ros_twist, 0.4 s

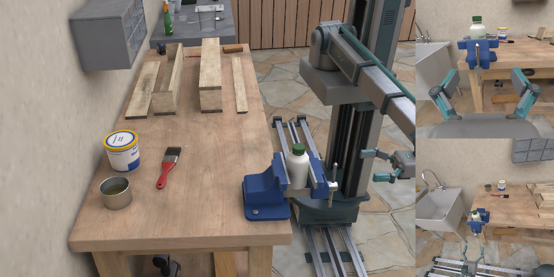R 239 751 98, 99 -12 0, -12 -99 0, 96. Base. Camera 740 1537 776, -6 -83 -55, -99 11 -6

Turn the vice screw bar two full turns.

finished: true
